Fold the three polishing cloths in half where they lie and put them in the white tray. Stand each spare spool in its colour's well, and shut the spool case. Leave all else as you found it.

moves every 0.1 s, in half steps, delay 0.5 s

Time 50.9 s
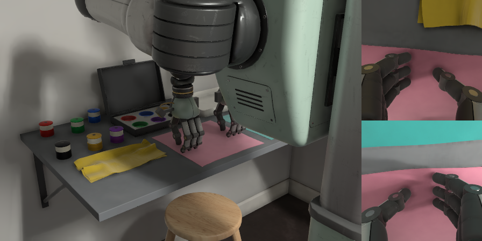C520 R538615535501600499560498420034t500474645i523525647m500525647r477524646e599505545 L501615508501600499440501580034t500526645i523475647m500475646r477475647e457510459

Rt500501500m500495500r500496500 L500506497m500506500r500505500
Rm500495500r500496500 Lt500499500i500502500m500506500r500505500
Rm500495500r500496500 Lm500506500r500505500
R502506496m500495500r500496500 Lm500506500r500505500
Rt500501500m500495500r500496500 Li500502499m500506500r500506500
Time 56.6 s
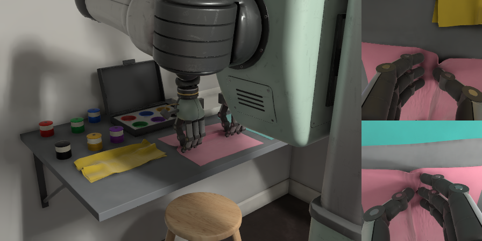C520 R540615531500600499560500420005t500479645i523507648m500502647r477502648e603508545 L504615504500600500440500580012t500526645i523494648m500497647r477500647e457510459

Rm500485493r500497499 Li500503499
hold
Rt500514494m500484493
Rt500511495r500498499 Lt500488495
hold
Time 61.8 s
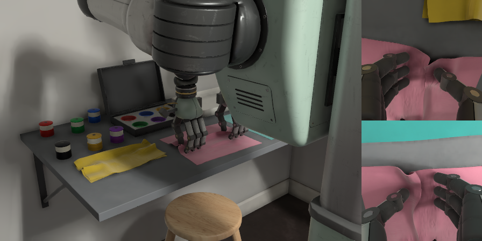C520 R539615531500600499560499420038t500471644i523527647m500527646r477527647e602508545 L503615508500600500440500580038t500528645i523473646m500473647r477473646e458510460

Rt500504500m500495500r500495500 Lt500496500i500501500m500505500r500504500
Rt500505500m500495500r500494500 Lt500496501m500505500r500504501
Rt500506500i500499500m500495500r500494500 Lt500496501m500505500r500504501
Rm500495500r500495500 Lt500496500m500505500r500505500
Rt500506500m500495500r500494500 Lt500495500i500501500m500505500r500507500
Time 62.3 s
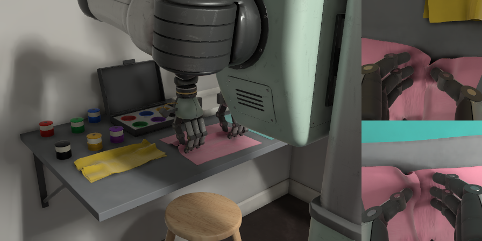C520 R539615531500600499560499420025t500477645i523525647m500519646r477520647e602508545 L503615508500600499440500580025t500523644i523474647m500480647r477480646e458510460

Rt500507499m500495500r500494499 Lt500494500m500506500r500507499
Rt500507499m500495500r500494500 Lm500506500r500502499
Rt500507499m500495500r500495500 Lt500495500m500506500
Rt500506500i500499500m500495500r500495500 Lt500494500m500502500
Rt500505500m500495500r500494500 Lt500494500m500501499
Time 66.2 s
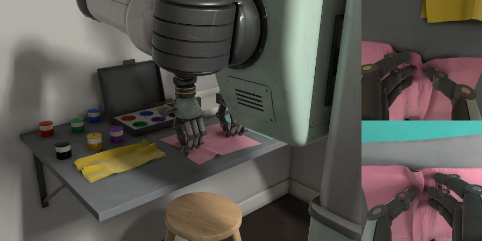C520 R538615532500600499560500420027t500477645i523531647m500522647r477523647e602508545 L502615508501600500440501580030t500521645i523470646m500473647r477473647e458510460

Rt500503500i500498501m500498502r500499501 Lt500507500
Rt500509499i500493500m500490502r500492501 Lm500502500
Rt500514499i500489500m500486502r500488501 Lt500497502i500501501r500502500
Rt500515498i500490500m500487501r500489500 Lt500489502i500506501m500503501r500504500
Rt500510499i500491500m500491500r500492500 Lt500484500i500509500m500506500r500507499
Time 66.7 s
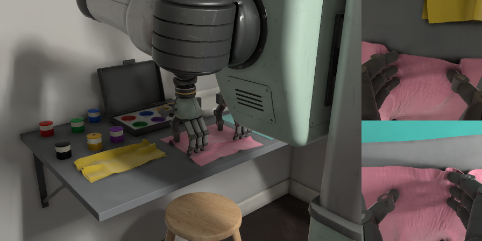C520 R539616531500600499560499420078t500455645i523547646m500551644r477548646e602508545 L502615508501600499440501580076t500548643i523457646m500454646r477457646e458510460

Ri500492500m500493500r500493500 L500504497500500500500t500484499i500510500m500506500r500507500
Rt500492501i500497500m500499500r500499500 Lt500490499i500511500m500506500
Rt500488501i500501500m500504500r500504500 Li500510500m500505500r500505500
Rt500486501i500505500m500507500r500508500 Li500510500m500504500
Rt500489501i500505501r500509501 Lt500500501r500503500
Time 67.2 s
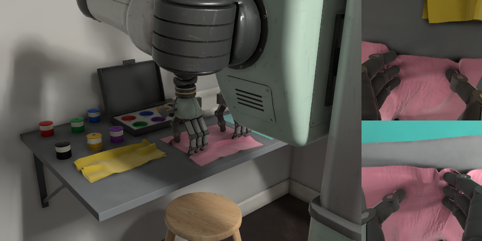C520 R539616531500600499560499420058t500466644i523541646m500541646r477540646e602508545 L503615508501600499440501580072t500547644i523453646m500458646r477458647e458510460

Rt500491500r500507500 Lt500507501i500504500m500496500r500495500
Rt500493500i500504501r500506500 Lt500511501i500500501m500492500r500491500
R500504497t500499500i500504501 Lt500513500i500498500m500491500r500491500
Rr500501500 Lt500512500
Rt500502500i500505500r500499500 Lt500507500i500498500
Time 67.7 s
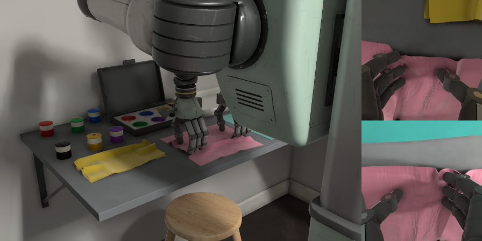C520 R539616531500600499560499420063t500460645i523540646m500541646r477540646e602508545 L503615507501600499440502580049t500532644i523459646m500466646r477467646e458510460

Rr500498500 Lt500502500
Rr500498500 Li500499501
Ri500505501r500498500
hold
R499504499r500498500 L499504499t500499500
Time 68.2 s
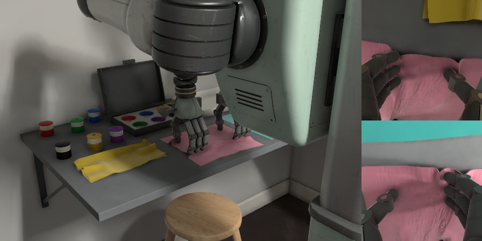C520 R539615531500600499560499420071t500454645i523542647m500542646r477546647e601508545 L503615508501600499440501580070t500545645i523458646m500458646r477458646e458510460

R497504503 L497504500
R494504506i500505500 L496504504
R493504507 L494504506
R491504508e492494500 L494504506
R490502512i500499500 L493504507
R487502515 L491504508i500504500
R487502512i500496500 L491504508t500501501i500505500
R488502511i500494500 L491504508i500507500
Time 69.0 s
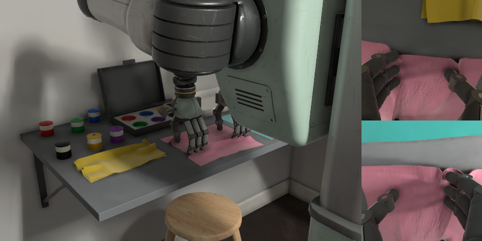C520 R538616532501600499560499420070t500455645i523545647m500542646r477543647e601508545 L502615508501600499440502580070t500545645i523456647m500457646r477458646e458510460

R488502511 L491504508i500508500
R490502512i500494500 L493504507i500508500
R491502511t500499500i500494500 L493506507t500504500i500507500
R491502508i500494500 L493506507i500507500
R491502505i500494501 L494504506t500505500
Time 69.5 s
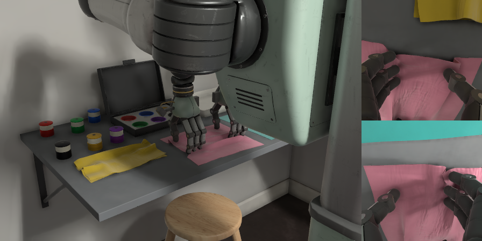C520 R536616535500600499560499420069t500456645i523549646m500542646r477543647e599508545 L501615510501600499440502580069t500544645i523452647m500457646r477458646e459510460

R494498503 L494500503t500505500
R497494500 L497496500t500505500i500506500
R500488497i500495500 L499490499t500504500
R502484496i500501500 L500484497t500501500i500499500
R502488496i500503499 L500486497t500499500i500496500
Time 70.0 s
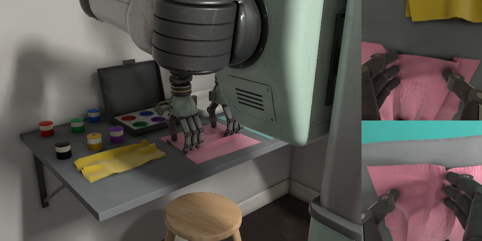C520 R533616538500600499560499420069t500456645i523544646m500542646r477543647e597508545 L499615512501600499440501580067t500542645i523456647m500457646r477458646e459510460

Lt500498500
Li500497500
R500502500i500501500
Rt500501500i500499500m500498500r500499500 L500502497i500501500m500501500r500501500
R504498493m500499500r500499500 L503498492t500496500i500503500m500504500r500503500
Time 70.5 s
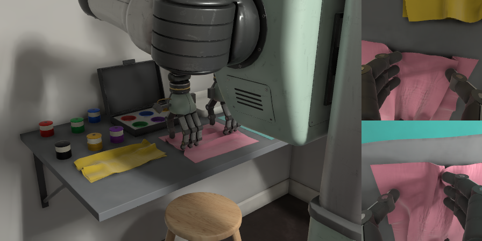C520 R532613539500600499560499420070t500455645i523539647m500542646r477543647e597506545 L499613513501600499440501580072t500547645i523462647m500457646r477458646e459509460

R507492487t500506500i500497500m500497500r500497500 L506494486501500501500
R510488482503500500500t500501500i500499500m500499500r500499500 L508490482t500499500i500501500m500501500r500501500
R515488475504500502500t500501500 L512488478503500503500t500492499i500505500m500504500r500505500
R519490468t500509499i500495500m500495500r500495500 L516490471t500498500i500501500m500501500r500501500
R522492465503500503500t500501500i500499500m500499500r500499500 L518494466504500502500t500495499i500503500m500503500r500503500
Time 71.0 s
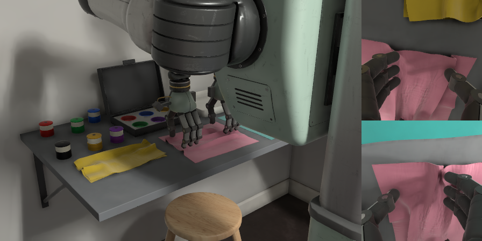C520 R533613539500600499560499420069t500455645i523542646m500542646r477543647e598506545 L499612513501600499440501580071t500545645i523458647m500457646r477458646e459508460

R524498464i500499500r500499500 L519498465t500501500i500499500m500499500r500499500
R525502462504500502500e514496498 L519502465503500503500e499492499
R525508465e510498499 L519508468503500503500m500499500e504496502
R521512469503500503500e510504499 L518512472e501502501
R515518475 L513518476501500501500
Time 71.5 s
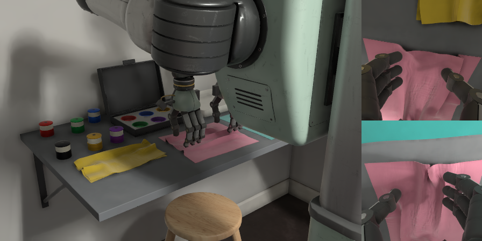C520 R536610535499600501560501420065t500458645i523541646m500541646r477541647e601505545 L501610509499600501440499580061t500540645i523462647m500461646r477462646e457506459

R510520482501500501500 L509520483503500503500
R507520487503500500500 L506520489
R506518492 L503518492503500500500
R504514493501500501500 L502512493
R504506493 L504506493
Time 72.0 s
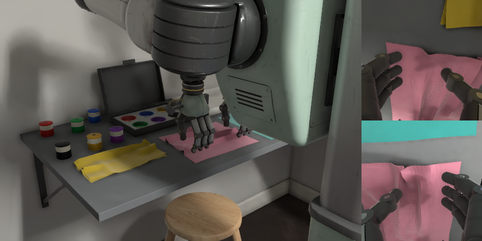C520 R543611526497600504560505420062t500459645i523539646m500539646r477539647e606505544 L506610500497600504440495580061t500540645i523462647m500461646r477461646e456506458

R504504490 L506504492
R506504489 L507504487i500497500
R509504486i500502501m500500501 L509504486
R510504485i500503501 L509504483i500495501m500497501r500499501
R512504483m500501501r500503501 L512502483i500495501
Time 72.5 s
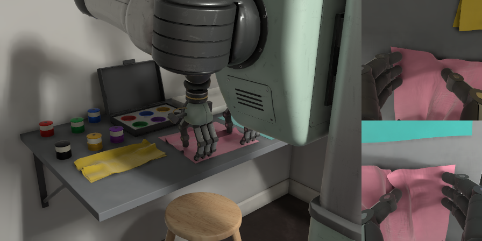C520 R544615523496600505560507420062t500459645i523539646m500539646r477539646e606508545 L508615498496600506440493580061t500540645i523462646m500461646r477461646e457508459

R512504483i500505501m500503501 L512502483i500494501m500496501
R512504483m500504501r500504501 L510504485r500498500
R510504485i500506500 L509504486m500496500
R509506486m500505500r500504500 L509504486i500494500
R507506487i500505500r500504500 L507504487r500498500
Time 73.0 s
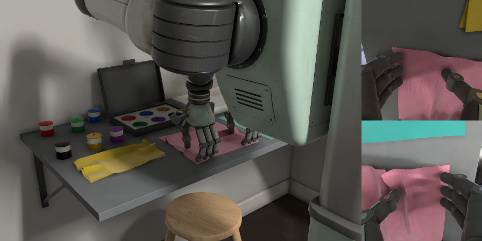C520 R546615521495600506560507420060t500459645i523536646m500537646r477537646e607508545 L510615495496600506440493580059t500540645i523464646m500463646r477462646e457509459

Rm500506500 Lm500496500
R504504493r500505500 Li500495501r500498500
hold
hold
Ri500504501m500504501
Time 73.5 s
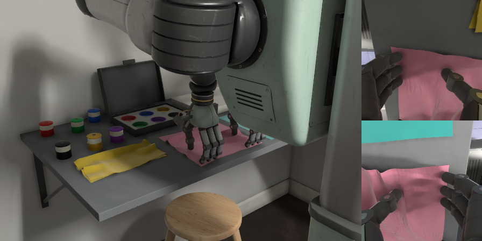C520 R548615518495600506560507420060t500459645i523539646m500537647r477538647e608509545 L512615493496600506440493580061t500540645i523462646m500462647r477461647e457509459

hold
Lm500498501
R502504496499500499500m500503500 L502504496499500499500
R500502497496500496500 L500502497497500497500i500494501m500499501
R499502501496500496500i500503500r500500501 L500502497496500496500r500501500
R496502504494500497500m500500501r500498500 L499504499494500494500i500496500
R494506503494500497500m500498500r500497500 L499506499493500496500i500498500m500501500
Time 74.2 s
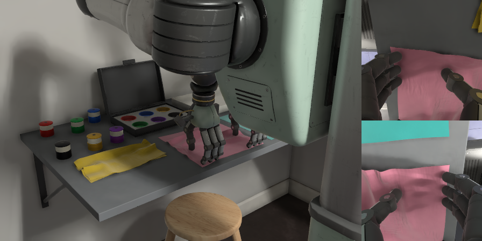C520 R548615517495600505560507420063t500459645i523539647m500540647r477540646e608509544 L512615492496600506440493580063t500540645i523461647m500460646r477460647e458509459

R496508501496500496500i500498500m500497500 L499508499i500500499m500502499
R499508499i500497500m500497499 L499508499499500499500i500501499
R499506499500500500500i500499500m500499500r500499500 L499506499i500501500m500502499
Rt500504500i500498500m500498500r500498500 Li500502500m500502500
Rt500508500i500497500m500497500r500496500 Lm500502500
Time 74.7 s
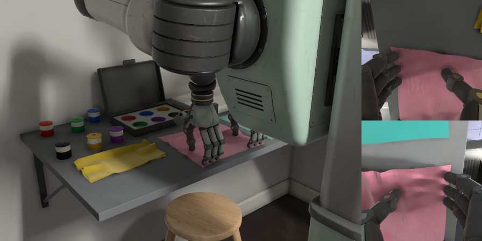C520 R548615518498600502560502420065t500459645i523542647m500542647r477542647e608509545 L512615492499600502440498580064t500540645i523457647m500459647r477460647e457510459

Rt500510499i500495500m500495500r500495500 Lt500499500i500501500r500501500
Rt500517497i500490499m500490499r500490499 Lt500496500i500504500m500504500r500504500
R497506503t500523494i500484498m500484498r500484498 L496504501t500495500i500505500m500505500r500505500
R496504504t500522494i500483498m500484498r500484498
R494504506t500518495i500484498m500485498r500484498 L494504503t500495500i500505500m500505500r500505500
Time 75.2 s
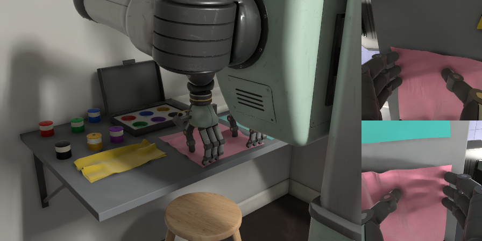C520 R548615518501600499560499420064t500460645i523542647m500541647r477540647e606509545 L512615492500600499440501580063t500540645i523458647m500460646r477461647e456510459

R496504504t500513496i500486498m500487498r500487498 L494504503t500495500i500505500m500505500r500505500
R496502504t500510497i500488498m500488498r500488498 L496504501t500495500i500505500m500505500r500505500
Rt500508497i500490498m500490498r500490498 L496504501t500495500i500505500m500505500r500505500
R497500500t500507498i500492499m500492499r500492499 L494506503t500495500i500505500m500505500r500505500
R497500500t500506499i500493499m500494499r500493499 Lt500495500i500505500m500505500r500505500
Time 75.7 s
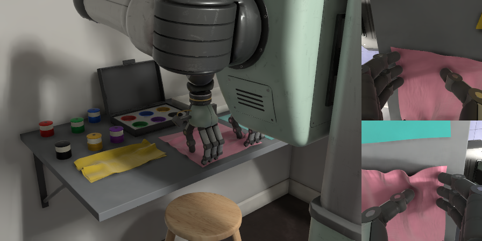C520 R548616518501600499560499420029t500483641i523530645m500529645r477527645e606509545 L512615492501600499440501580058t500538645i523459646m500462646r477464647e456510459

R496502501t500506499m500493499 L496506501t500495500i500505500m500505500r500505500
R496502501t500507498i500495499m500492498r500495499 L494506503t500495500i500505500m500505500r500505500
Rt500508497i500496500m500490498r500495499 L494506503t500494500i500505500m500505500r500506500
R497502503i500496500 L494506503t500494500i500505500m500505500r500506500
R497502503t500509496i500496500m500488497r500496499 Lt500494500i500505500m500505500r500506500
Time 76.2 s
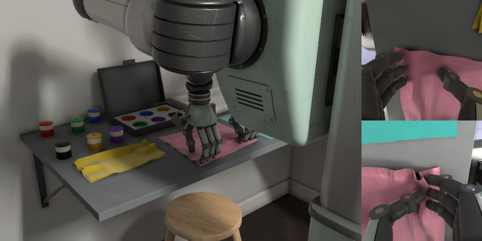C520 R547616520500600499560499420000t500497637i523514643m500514643r477511643e606509545 L511615493500600500440501580049t500533645i523462647m500467647r477469647e456510459

R496502504r500496499 L496506501t500494500i500505500m500506500r500506500
R496502504t500509495i500497499m500487496 L496506501t500494500i500505500m500506500r500507500
R496504504t500510495i500497499m500486496r500496499 L496506501t500493499i500506500m500506500r500507499
L494506503t500493499i500506500m500506500r500503499
R496504504r500496499 L494506503t500493500i500506500m500506500
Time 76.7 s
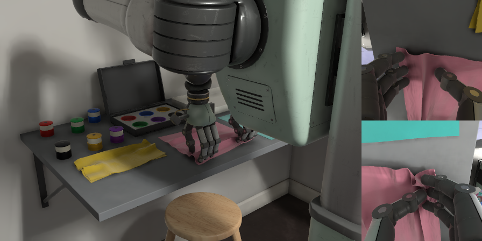C520 R546616520500600499560499420000t500498638i523507643m500515645r477506643e606509545 L511615494500600500440501580040t500529645i523466647m500472647r477474647e456510458

R496504504t500510494i500498499m500485495 L494506503t500494500i500506500m500506500
R496504504m500484495r500496499 L494506503t500494500m500506500
R496504504t500510494 L494506503t500494499i500507499m500507499
R496504504i500498500 Lt500494499i500507499m500503499
L494508503t500494500i500506500
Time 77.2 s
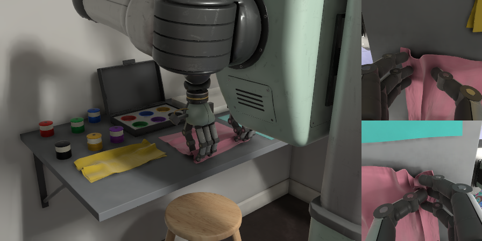C520 R546616521500600499560499420000t500499639i523505643m500516646r477504643e605509545 L510615495501600500440501580027t500523645i523471647m500479647r477477648e456510458

Rm500483495 Lt500495500i500505500
Rt500510495 L496506501t500495500i500505500m500502499
Rr500497499 Lt500494500i500503500
Ri500499499 Lt500494500i500502500
Rt500511494i500498500m500482494 Lt500494500i500502499
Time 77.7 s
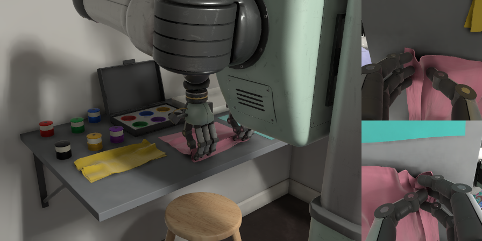C520 R545615522500600499560499420000t500500639i523503642m500516646r477502643e605509545 L510615495501600499440501580017t500516645i523477647m500481648r477478647e456510458

Rr500497499 Lt500494499
Rm500481494r500496499 Lt500496498i500504499m500501500r500502500
Lt500488494i500508498m500507498r500508498
Rt500511493i500498499 Lt500480488i500512496m500511496r500512496
Rr500496498 Lt500479487i500513496m500513496r500512496
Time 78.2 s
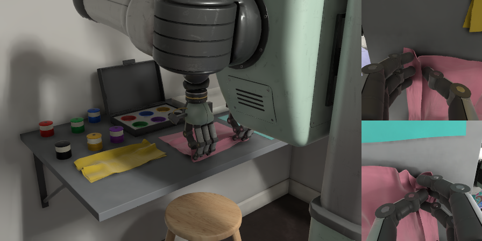C520 R545615522500600499560499420000t500501640i523502642m500517647r477501643e605509545 L510615496501600499440501580009t500509645i523479647m500483646r477478647e456510459

Rt500512493 Lr500508497
Rm500480493
Li500504499
Lm500515495r500504499
hold
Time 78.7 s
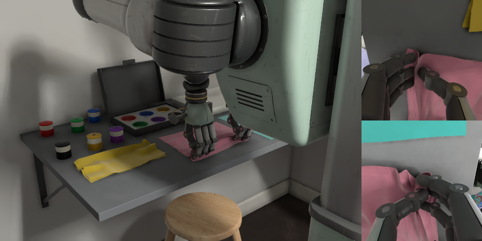C520 R545615522500600499560499420000t500501640i523501643m500517647r477501643e605509545 L509615496500600500440500580001t500502644i523483646m500484646r477482646e456510458

L499504496
R499504499e497492500 L499502496
R499500499 L497498497t500483490
R499496499 L497496497
R501492499m500480493 L497492497i500501500m500517495r500504499
R501486499i500499500 L499488496
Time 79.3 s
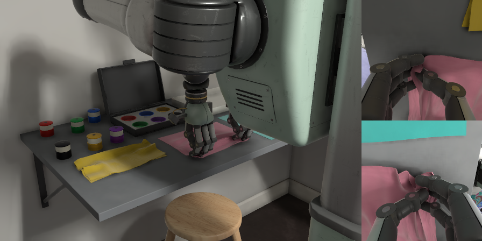C520 R545615522500600499560499420000t500501640i523500642m500517647r477500643e605509545 L509615496500600500440500580000t500499642i523494643m500482646r477489644e456510458

R501484499 L499484496t500485490
R500482497t500513492m500480493r500496498 L499480496m500519494r500505498
R500480497 L499480499i500501500
R501478499 L500480497
R501480499 L499480496
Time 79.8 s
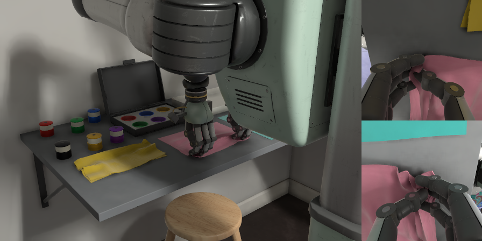C520 R545614522500600499560499420000t500501640i523500642m500517648r477500643e605507545 L509614496500600500440501580000t500497641i523495643m500480647r477490644e456509458

R500482497 L499480496e503478497
R500488497 L499488499t500485490
L500496497
R501500499
hold
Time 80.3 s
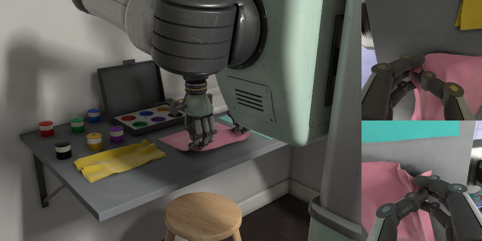C520 R545609522500600500560500420000t500501641i523499642m500516648r477500643e607504544 L509609496500600500440500580000t500496641i523496643m500480647r477490644e455506457

hold
R500494497 L500494497
R500486497 L500484497
R500478497 L500478497
R500474497 L499476496
R500470497 L499472496
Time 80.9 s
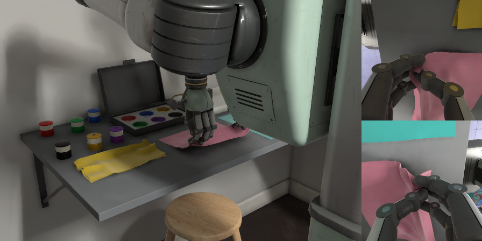C520 R545606522500600500560500420000t500501641i523499642m500516648r477500643e607503544 L509605496500600500440500580000t500496641i523496642m500480647r477490644e455503457

R500468494 L500468497
R500464494 L502464496e506460492
R500462494 L503462494e509448489
R503460494e509470492 L503460494e509454489
R503460492e507462487 L504460493
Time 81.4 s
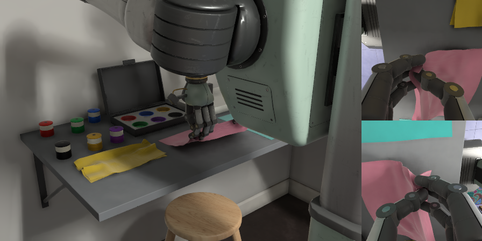C520 R545601522500600500560500420000t500501641i523499642m500516648r477500643e608500543 L509601496500600500440500580000t500496641i523496642m500480647r477490644e455500456

R503458492e507456485 L503458492
R503458492500500500500e512464486 L502458490
R503458492e513470488 L503458492
R506460492e510466485 L503460492
R506460492e509460480 L506460492e507462485
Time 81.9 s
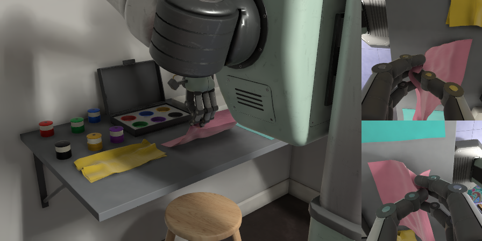C520 R545591521500600500560500420000t500501641i523499642m500516648r477500643e611495541 L510591495500600500440500580000t500496641i523496642m500480647r477491644e456490454

R504462490e510468482 L504462490e515452481
R504464490e512478486 L505464487e512460483
R504466490 L504466490
R504468490 L504470490
R504472490e510478485 L503474492
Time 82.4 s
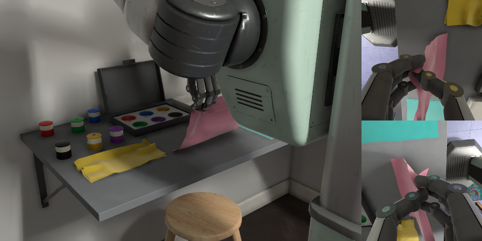C520 R546579520500600500560500420000t500501641i523499642m500516648r477500643e614485537 L511579494500600500440500580000t500496641i523496642m500480647r477491644e456483450

R503478492e508472482 L503478492
R503482492e506476486 L503482492
R503490494e502488493 L502490493
hold
hold
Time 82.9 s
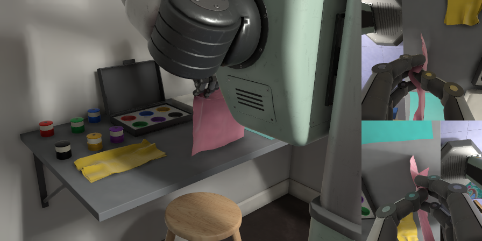C520 R548569518500600500560500420000t500501641i523499642m500516648r477500643e617479534 L513569492500600500440500580000t500496641i523496642m500480647r477491644e459474446

hold
hold
hold
hold
L500502497
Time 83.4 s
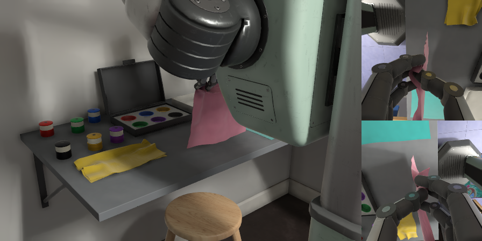C520 R549565517500600500560500420000t500501641i523499642m500516648r477500643e619474531 L513565491500600500440500580000t500496641i523496642m500480647r477491644e459472444

hold
R499504499 L499504499
R497510500 L497510500
R496516504 L494516503
R493518507 L493518507
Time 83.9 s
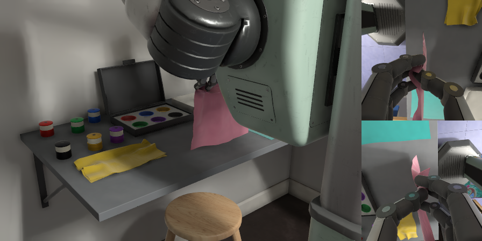C520 R548565517500600500560500420000t500501641i523499642m500516648r477500643e619474531 L513565491500600500440500580000t500496641i523496642m500480647r477491644e459472444

R491520508 L491520508
R490520510 L488522508
R488520511 L488522511
R488520514 L487520512
R485522517 L485520517
